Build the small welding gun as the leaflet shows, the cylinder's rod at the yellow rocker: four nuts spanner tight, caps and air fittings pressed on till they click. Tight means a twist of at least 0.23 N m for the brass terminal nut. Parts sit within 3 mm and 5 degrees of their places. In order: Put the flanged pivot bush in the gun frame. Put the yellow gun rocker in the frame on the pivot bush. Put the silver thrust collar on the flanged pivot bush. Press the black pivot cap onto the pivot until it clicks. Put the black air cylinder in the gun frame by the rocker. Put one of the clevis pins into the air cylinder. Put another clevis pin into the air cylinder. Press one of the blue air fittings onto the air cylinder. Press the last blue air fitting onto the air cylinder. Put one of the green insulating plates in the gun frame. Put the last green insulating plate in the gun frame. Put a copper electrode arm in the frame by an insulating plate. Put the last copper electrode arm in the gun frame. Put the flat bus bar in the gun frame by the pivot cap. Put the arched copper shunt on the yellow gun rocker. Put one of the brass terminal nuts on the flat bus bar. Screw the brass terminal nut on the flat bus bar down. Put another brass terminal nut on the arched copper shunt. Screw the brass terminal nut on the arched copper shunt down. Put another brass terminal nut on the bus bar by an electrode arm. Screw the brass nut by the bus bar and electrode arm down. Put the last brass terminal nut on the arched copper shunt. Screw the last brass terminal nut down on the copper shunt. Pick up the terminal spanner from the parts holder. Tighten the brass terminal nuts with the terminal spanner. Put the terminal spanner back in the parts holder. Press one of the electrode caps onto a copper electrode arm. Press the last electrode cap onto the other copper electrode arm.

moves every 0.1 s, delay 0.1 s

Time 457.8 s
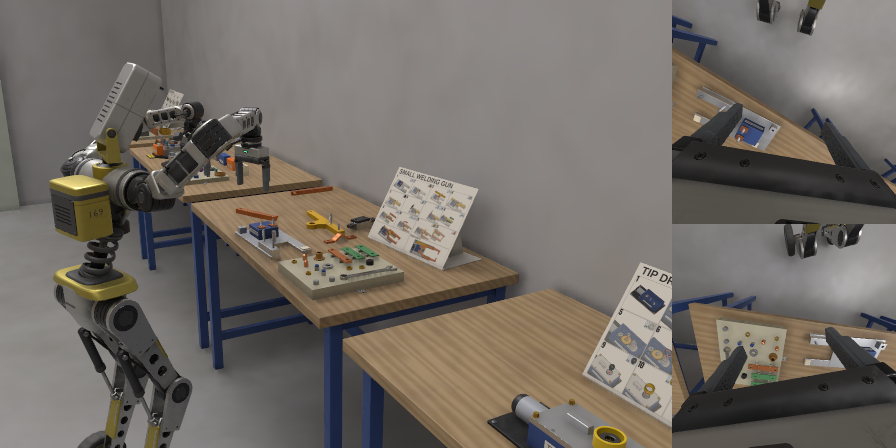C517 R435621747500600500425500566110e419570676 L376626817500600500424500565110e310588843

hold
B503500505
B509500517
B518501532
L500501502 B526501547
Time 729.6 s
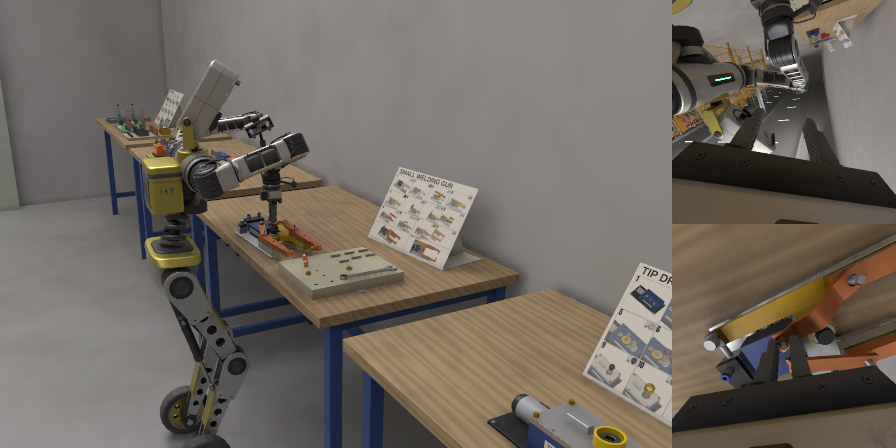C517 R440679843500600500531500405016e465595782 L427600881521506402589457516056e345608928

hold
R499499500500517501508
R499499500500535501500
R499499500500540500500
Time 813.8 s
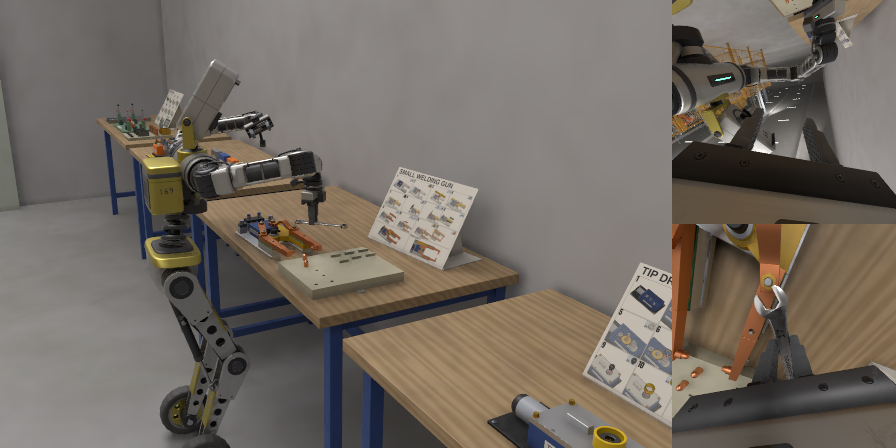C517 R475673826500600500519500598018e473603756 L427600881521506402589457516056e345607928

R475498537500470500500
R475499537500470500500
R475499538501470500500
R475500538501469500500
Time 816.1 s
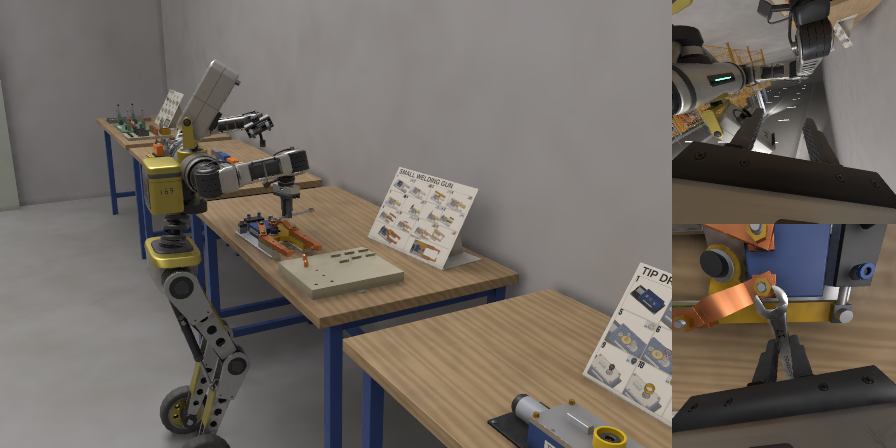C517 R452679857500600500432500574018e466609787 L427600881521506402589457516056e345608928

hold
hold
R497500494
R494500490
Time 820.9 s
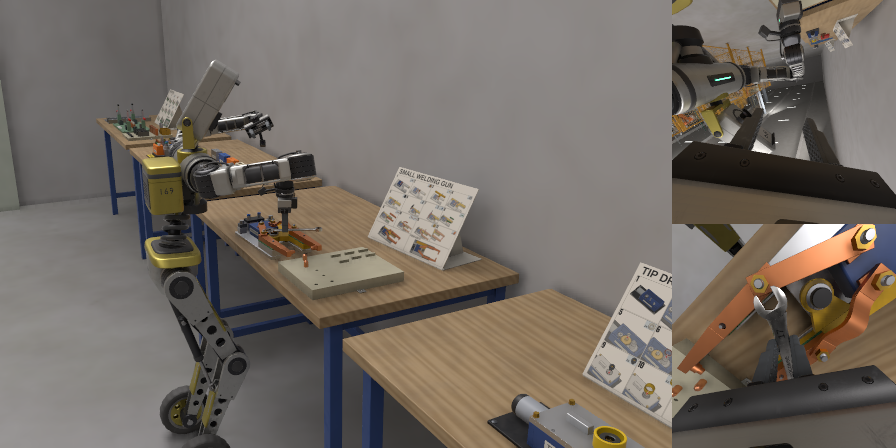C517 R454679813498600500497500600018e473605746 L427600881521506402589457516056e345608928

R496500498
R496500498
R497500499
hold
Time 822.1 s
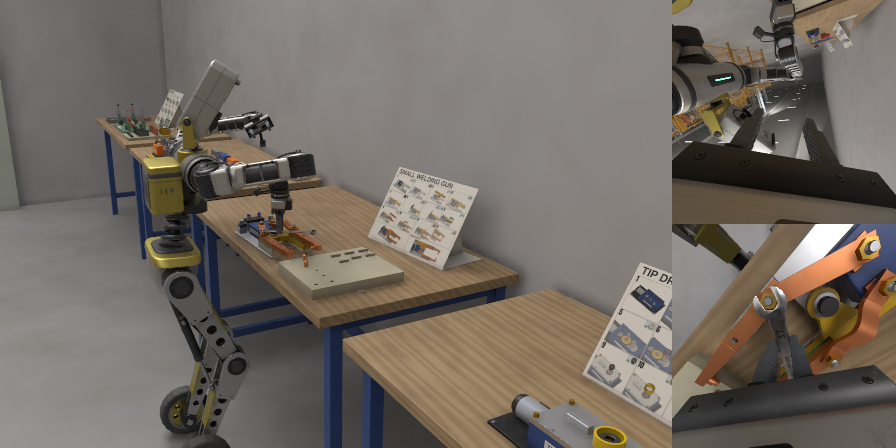C517 R449679810498600500509500600018e473604745 L427600881521506402589457516056e345607928

R499499492500515500500
R498499492500516500500
R498499492500515500500
R497499493500514501500
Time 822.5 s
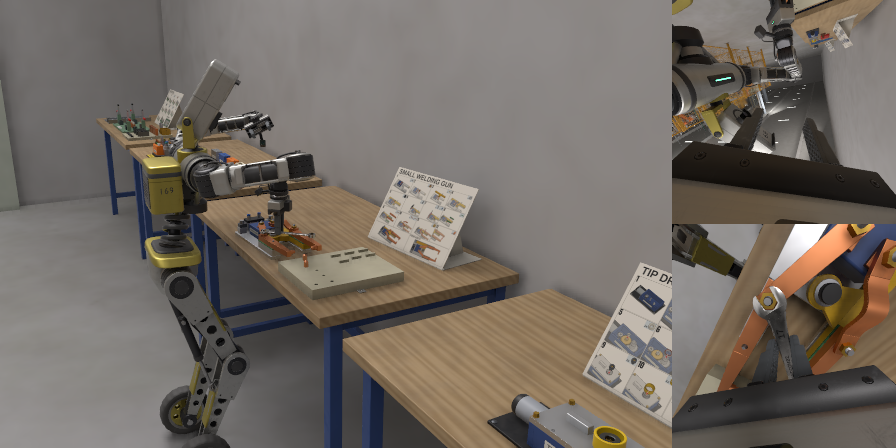C517 R449679807499600501530500595018e473604742 L427600881521506402589457516056e345607928

R497499494500512501500
R498499496500508501500
R498499497499505500500
hold
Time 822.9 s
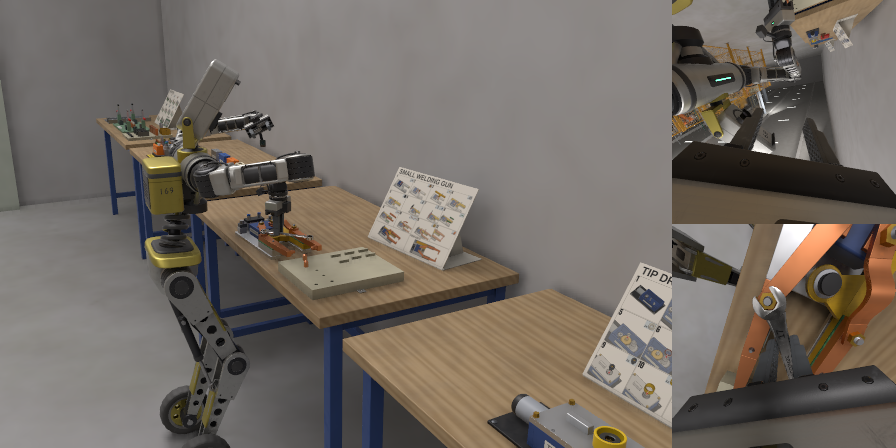C517 R449679806499600501540499592018e472604740 L427600881521506402589457516056e345607928

hold
R499499500500499500500
R501499501499496500500
R505499501499496500500
R509500500
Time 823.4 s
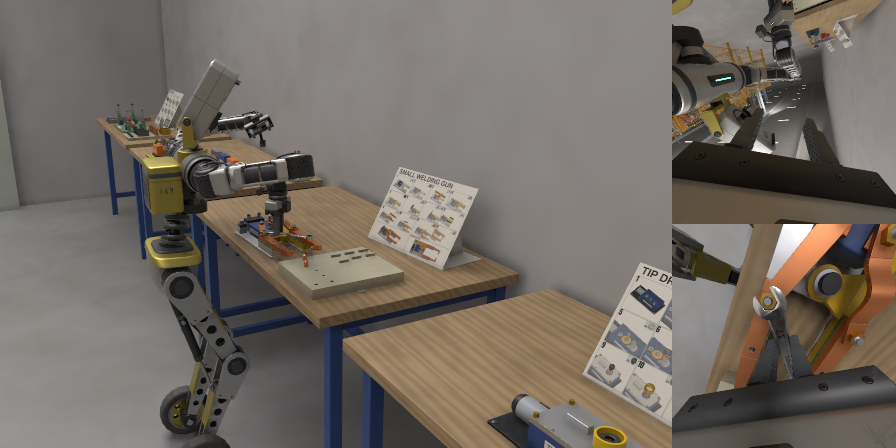C517 R449679806499600500537500593018e472604741 L427600881521506402589457516056e345607928

R512500499500499500500
R513498499
R511490500500503499500
R509483502500507499500e497489497
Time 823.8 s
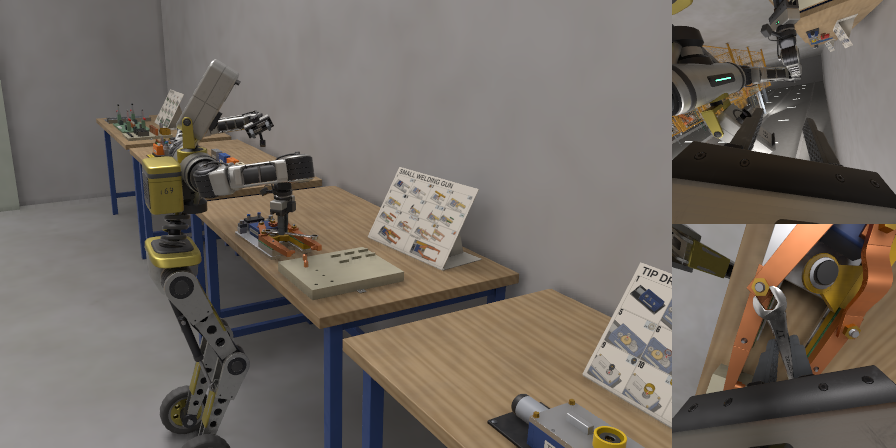C517 R454679806499600500537500593018e472603738 L427600881521506402589457516056e345607928

R511487503500511500500e498492498
R515495504500515500500e499496501
R517500504500517500500
R517500505500517500500
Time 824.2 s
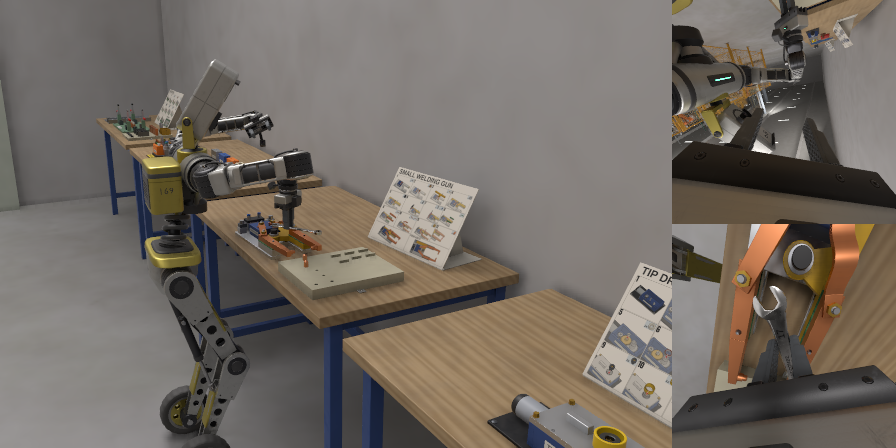C517 R460674807499600500554500584018e471601738 L427600881521506402589457516056e345608928

R517499505500516499500
R517500504500516499500
R517500504500517500500
R517500504500517500500
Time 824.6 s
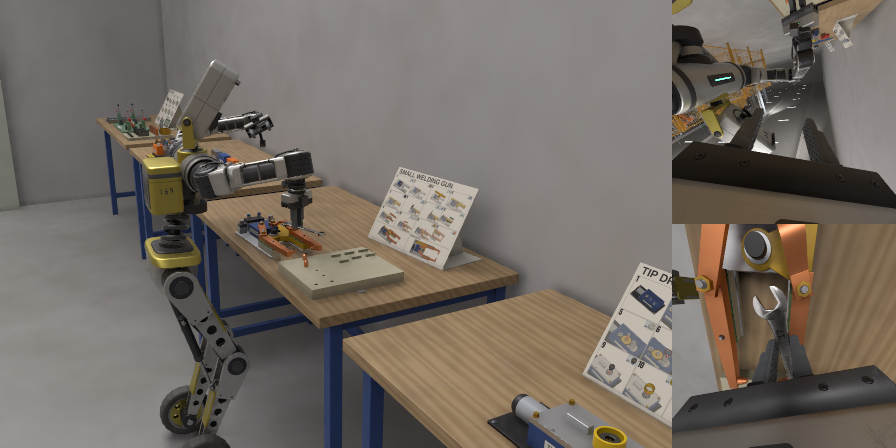C517 R467674809500600500574500568018e472602739 L427600881521506402589457516056e345608928

R515503504500514499500
R511507503500511499500
R506509502500506500500
R502509501
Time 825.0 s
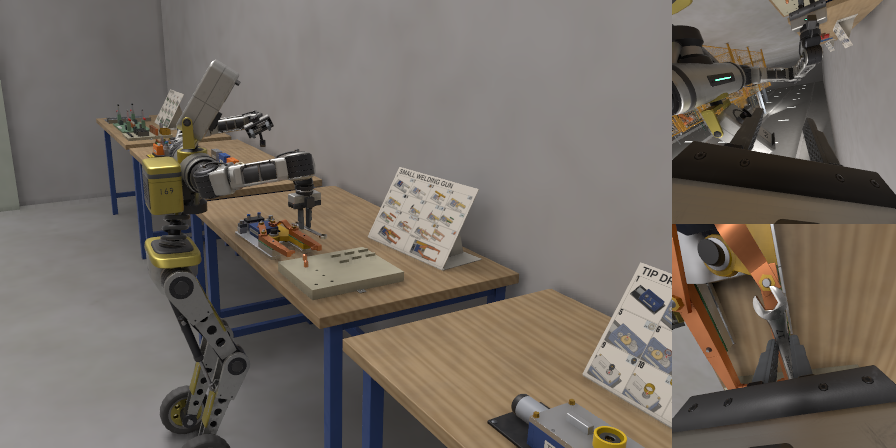C517 R473677811500600500586500552018e472603741 L427600881521506402589457516056e345608928

R500506500
R500502500
R500500500
R500500500
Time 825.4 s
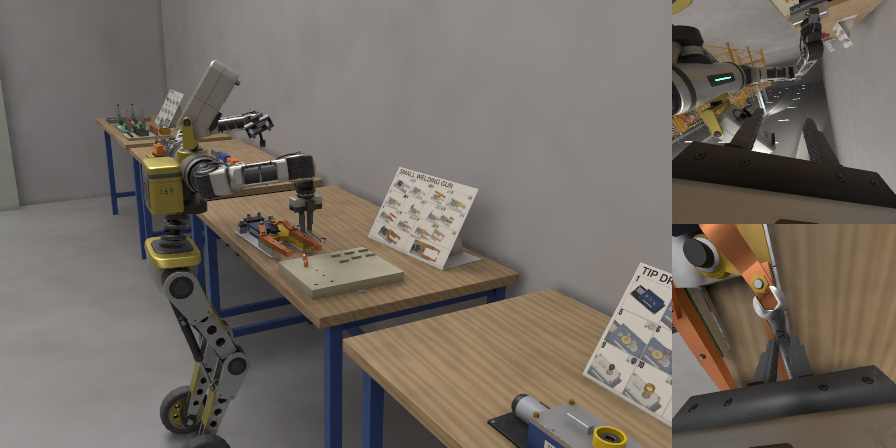C517 R473679811500600500586500552018e473604741 L427600881521506402589457516056e345608928

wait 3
R499500499500501500500
R499501499499502499500
R498501501499502499500
R497500503
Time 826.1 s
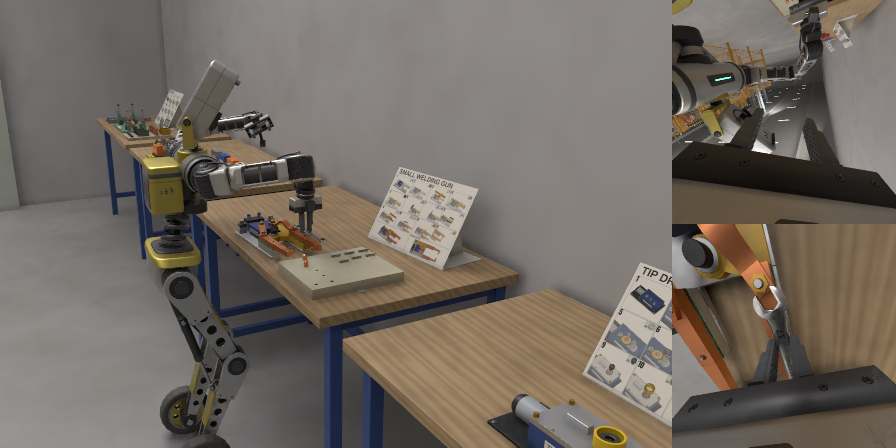C517 R473679811500600500587500550018e473604742 L427600881521506402589457516056e345608928

R497499503
R497499502
hold
R499500501
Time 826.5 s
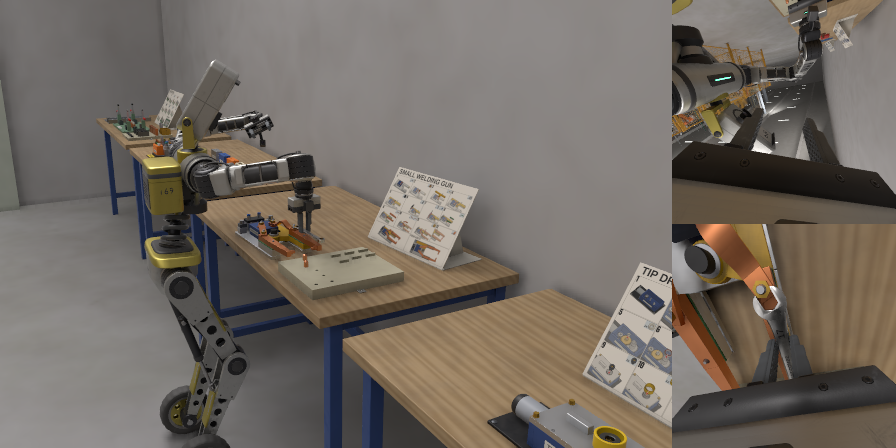C517 R472679812501600500587500549018e473604743 L427600881521506402589457516056e345608928

hold
hold
R496499504
R492499507
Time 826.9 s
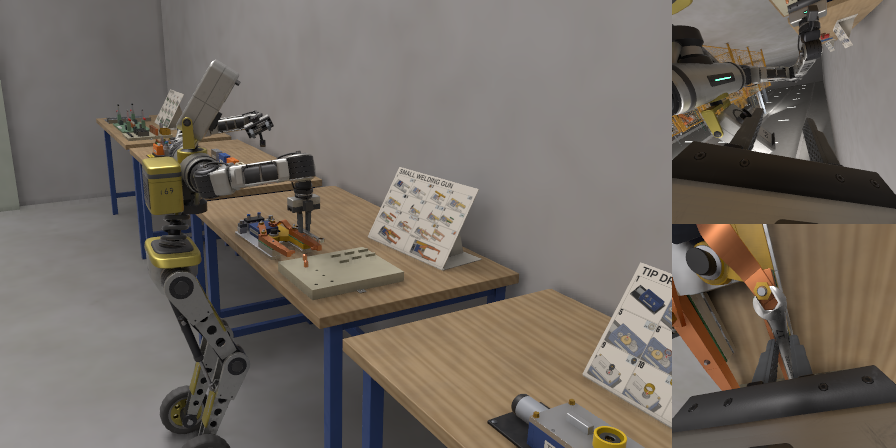C517 R471679812500600500587500549018e473604744 L427600881521506402589457516056e345608928

R493500505500502500500
R496500501500505500500
R496499498500508500500e499495500
R494499497500512500500
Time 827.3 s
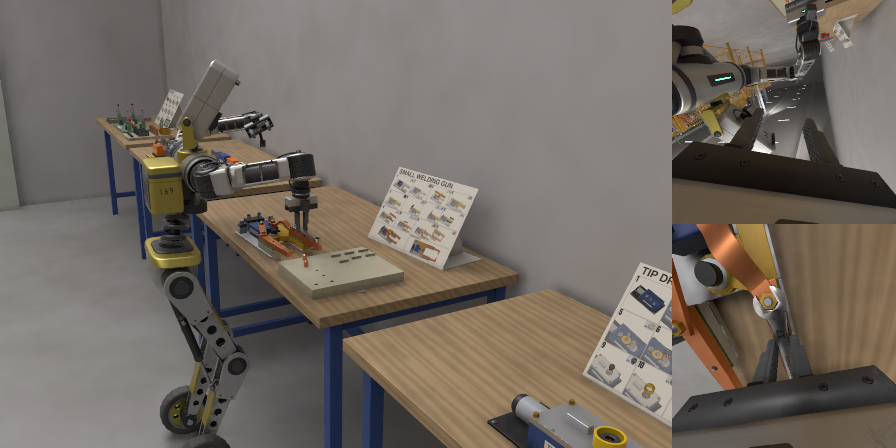C517 R469679814501600500589500545018e473603745 L427600881521506402589457516056e345608928

R493499497500514500500
R493499497500514501500
R493499498500514501500
R493499498500514501500
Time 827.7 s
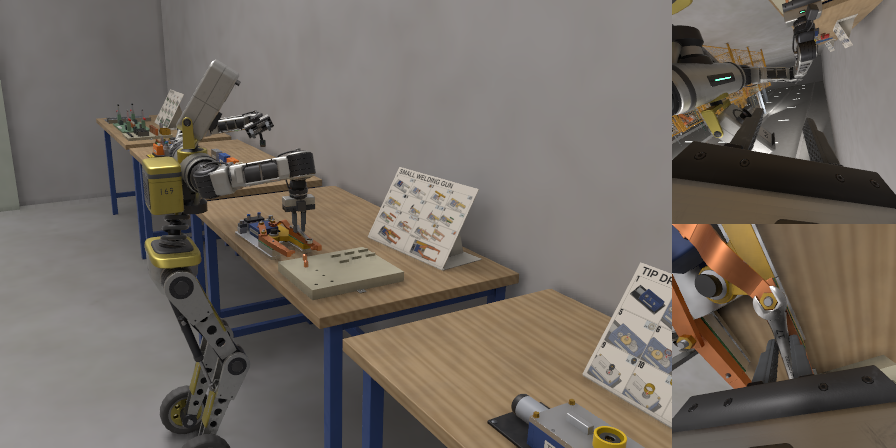C517 R466679813501600500596499527018e473603744 L427600881521506402589457516056e345608928

R493499499500513501500
R494499499500512501500
R495499500500508501500
R497499500500505501500
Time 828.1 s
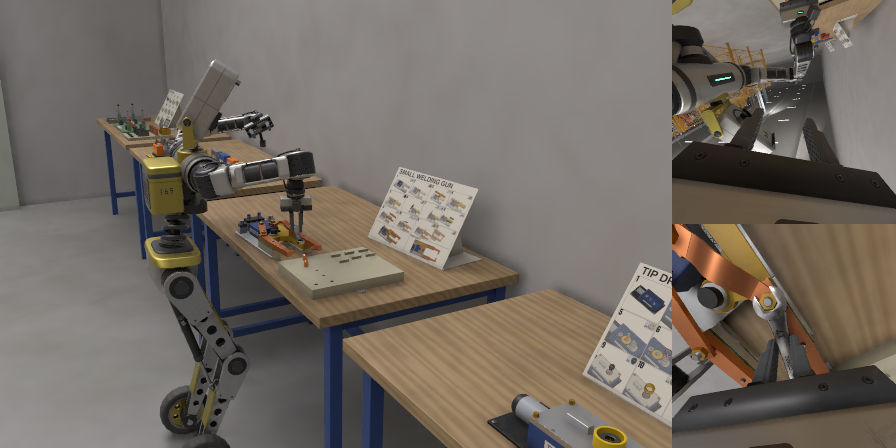C517 R464679812501600499599499512018e473602744 L427600881521506402589457516056e345608928

hold
hold
R500499500500499500500
R501499499500496500500
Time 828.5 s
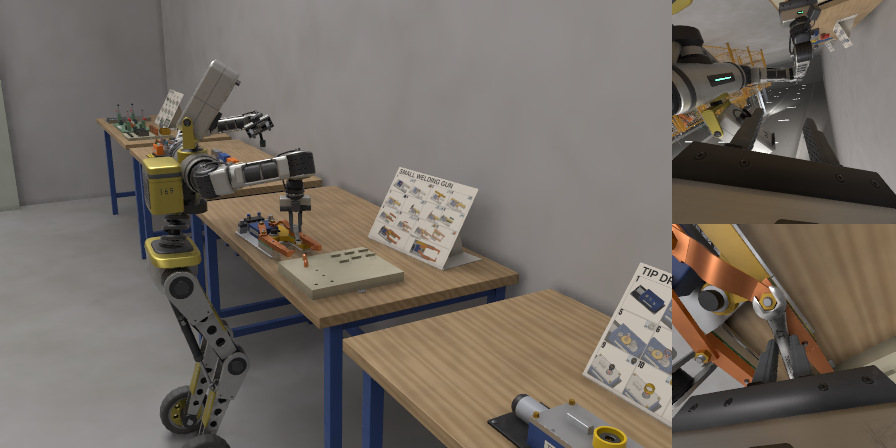C517 R464679812501600499600500510018e473602744 L427600881521506402589457516056e345608928

R503499495
R504500491
R504500489
R503498490
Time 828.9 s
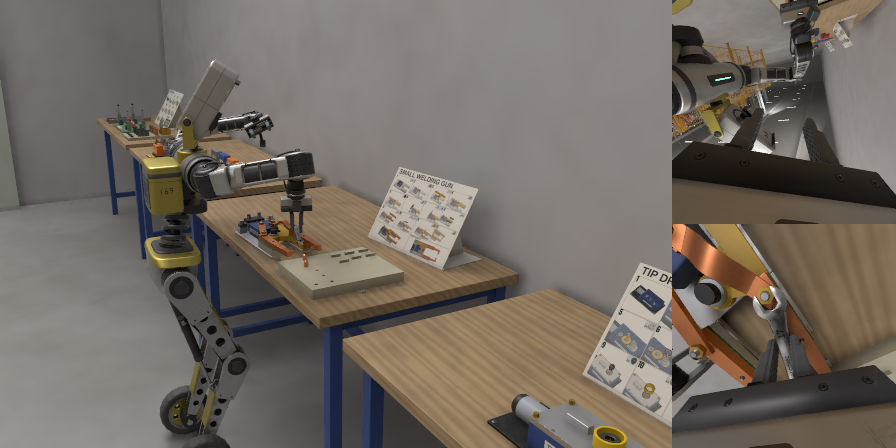C517 R465679809501600500599499513018e472603740 L427600881521506402589457516056e345608928

R496489495500502501500
R486481502500506500500
R474483507499512500500e498484512
R464491510499516500500
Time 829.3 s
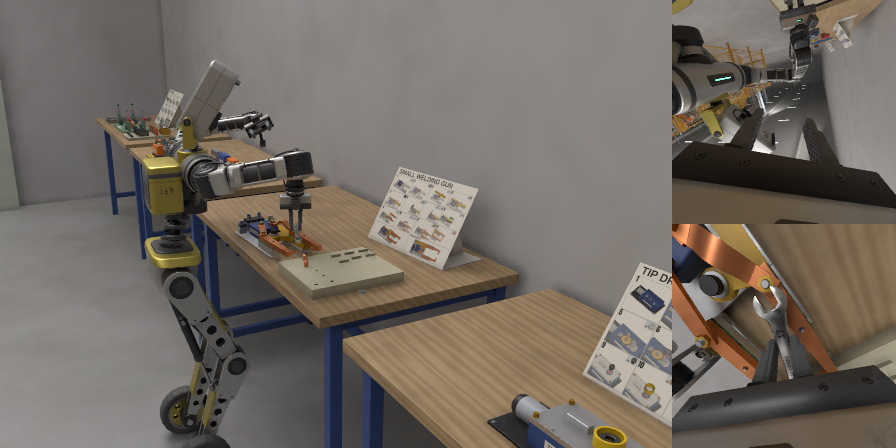C517 R461674808500600500600500506018e471599741 L427600881521506402589457516056e345608928

R461497511500517500500
R461499511500518500500
R460499512500518500500
R460500512500518500500
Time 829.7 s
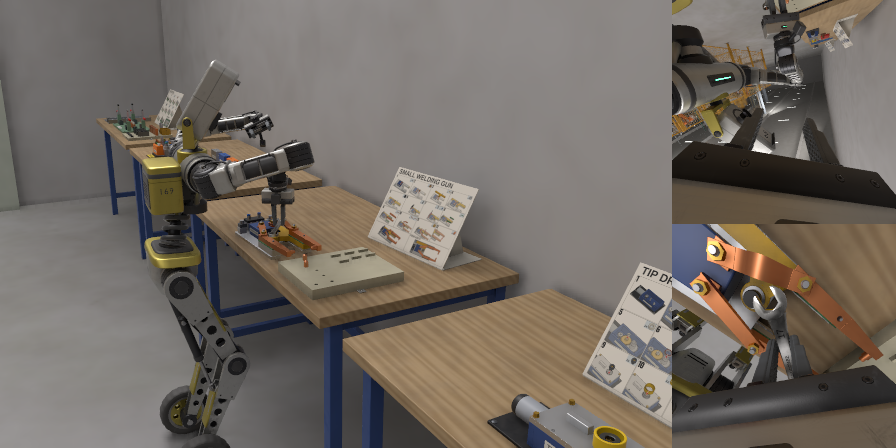C517 R444673813500600499598499479018e471595753 L427600881521506402589457516056e345608928

R461501511500518501500
R461503511501517501500
R466507509500515500500
R474510507500512500500e493498530
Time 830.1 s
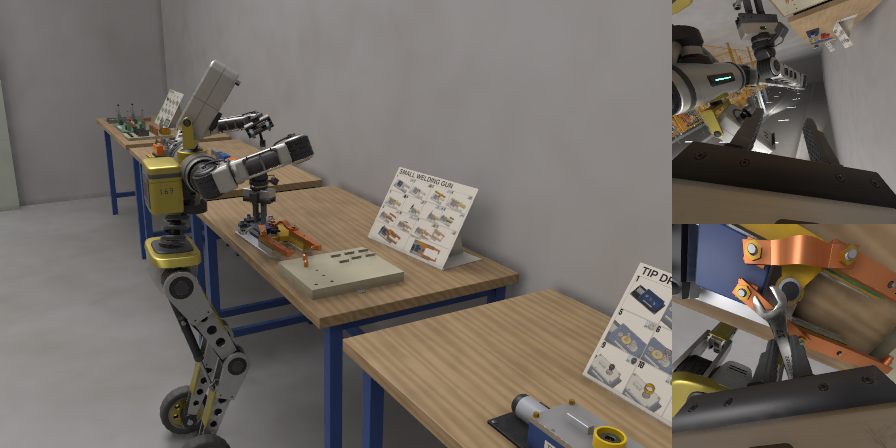C517 R427674818500600499589500455018e469593768 L427600881521506402589457516056e345608928

R486511504500507501500
R495510501
R500507500
hold
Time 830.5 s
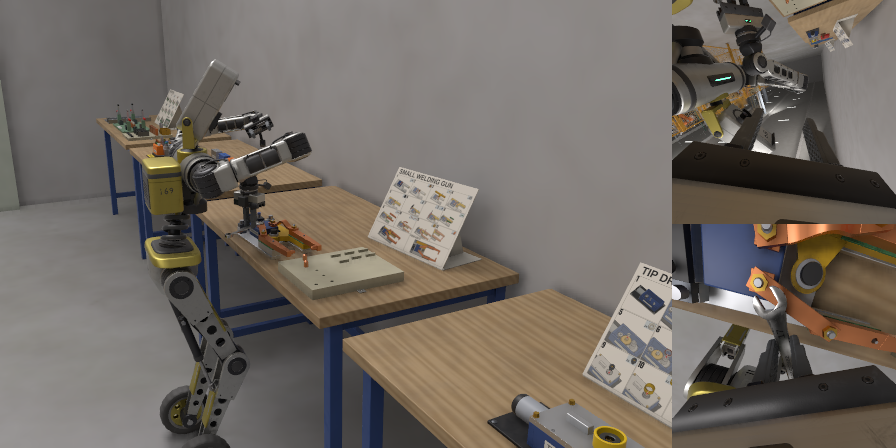C517 R421679819499600499585500447018e468594773 L427600881521506402589457516056e345607928

hold
hold
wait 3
R502501499500496500500
R504501499500493500500
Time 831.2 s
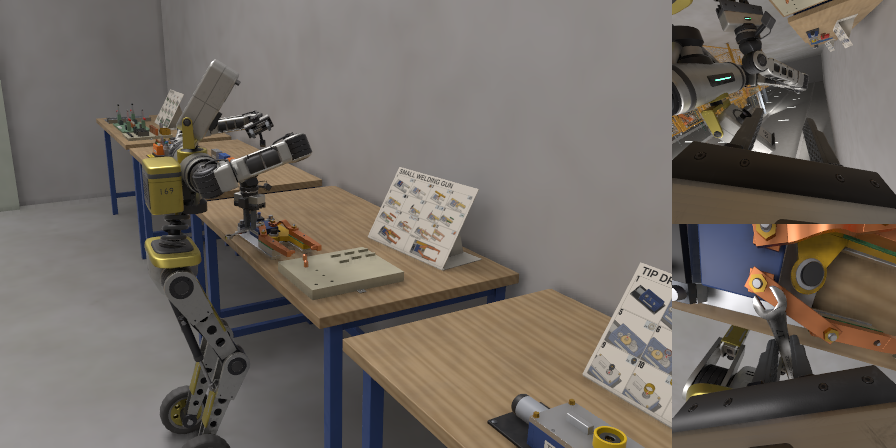C517 R422679819499600499585500448018e468595773 L427600881521506402589457516056e345607928

R503501501
R502500503499499500500
R501500504
R501499504
